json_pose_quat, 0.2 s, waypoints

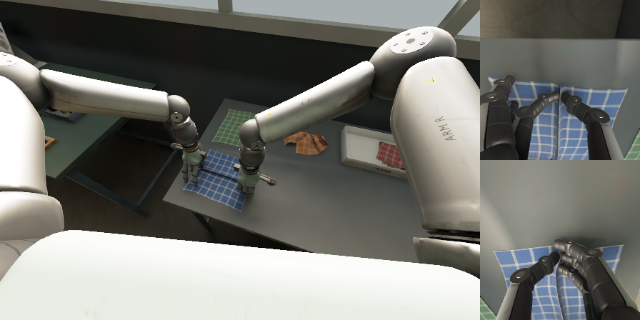R 402 -3 838, 0 1 -100, -95 30 0, 0, tips 0 -9 144, 23 -1 144, 0 9 146, -23 1 146. L 474 214 839, 1 0 -100, 95 -30 1, 0, tips 0 10 145, 23 -78 145, 0 -8 147, -23 -77 145. Base. Head 5 56. Camera 125 7 1443, 55 5 -83, 9 -100 0
{"right": {"position": [0.402, -0.003, 0.838], "rotation": [0.004, -0.591, 0.807, 0.001], "gripper": 0.000, "thumb": [0.000, -0.009, 0.144], "index": [0.023, -0.001, 0.144], "middle": [0.000, 0.009, 0.146], "ring": [-0.023, 0.001, 0.146]}, "left": {"position": [0.474, 0.214, 0.839], "rotation": [0.005, 0.806, 0.592, 0.003], "gripper": 0.000, "thumb": [0.000, 0.010, 0.145], "index": [0.023, -0.078, 0.145], "middle": [0.000, -0.008, 0.147], "ring": [-0.023, -0.077, 0.145]}, "base": [0.000, 0.000, 0.000], "head": [0.086, 0.978]}

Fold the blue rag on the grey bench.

{"right": {"position": [0.402, -0.003, 0.847], "rotation": [0.002, -0.591, 0.807, 0.001], "thumb": [0.000, 0.000, 0.141], "middle": [0.000, 0.002, 0.145], "ring": [-0.023, -0.001, 0.145]}, "left": {"position": [0.473, 0.214, 0.848], "rotation": [0.003, 0.806, 0.592, 0.001], "thumb": [0.000, -0.001, 0.140], "middle": [0.000, 0.007, 0.140], "ring": [-0.023, -0.077, 0.146]}}
